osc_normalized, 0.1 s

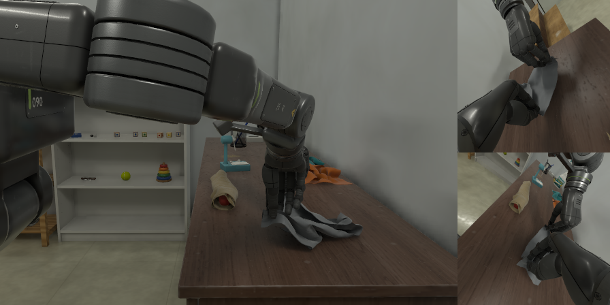R 492 -3 872, 0 -1 -100, 19 98 -1, 0, tips 16 39 124, 22 54 126, 4 53 125, -12 48 121, -27 50 109. L 539 135 873, 11 4 -99, -38 92 0, 0, tips 9 -42 124, 18 -48 125, 3 -49 126, -12 -47 122, -28 -49 109. Base. Camera 377 -670 1108, 4 98 -18, 100 -4 1

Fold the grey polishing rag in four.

[0.011, -0.013, 0.063, 0.000, 0.000, 0.000, 1.00, 0.000, 0.000, 0.000, 0.000, 0.000, 0.000, 0.000, 0.000, 0.000, 0.000, 0.000, 0.000, 0.000, 0.000, 0.000, -0.005, -0.013, 0.061, -0.002, 0.004, 0.023, 1.00, 0.000, 0.000, 0.000, 0.000, 0.000, 0.000, 0.000, 0.000, 0.000, 0.000, 0.000, 0.000, 0.000, 0.000, 0.000, 0.000, 0.000, 0.000]
